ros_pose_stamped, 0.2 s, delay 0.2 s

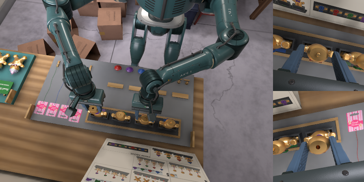R 619 -217 155, 22 1 -98, 4 -100 0, 44. L 615 -3 128, 39 3 -92, 1 -100 -3, 57. Base. Camera 733 -22 746, -35 -6 -94, -17 98 1
right_pose: {position: {x: 0.6192, y: -0.2174, z: 0.1551}, orientation: {x: -0.994, y: -0.020, z: -0.112, w: 0.004}}
right_gripper: {position: 0.0437}
left_pose: {position: {x: 0.6150, y: -0.0027, z: 0.1279}, orientation: {x: -0.980, y: -0.002, z: -0.197, w: 0.013}}
left_gripper: {position: 0.0567}
base: {forward: 0.0000, left: 0.0000, turn_left: 0.000}

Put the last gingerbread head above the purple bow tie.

right_pose: {position: {x: 0.6192, y: -0.2175, z: 0.1286}, orientation: {x: -0.994, y: -0.020, z: -0.112, w: 0.004}}
right_gripper: {position: 0.0342}
left_pose: {position: {x: 0.5679, y: -0.0150, z: 0.1481}, orientation: {x: -0.985, y: -0.003, z: -0.175, w: 0.008}}
left_gripper: {position: 0.0617}
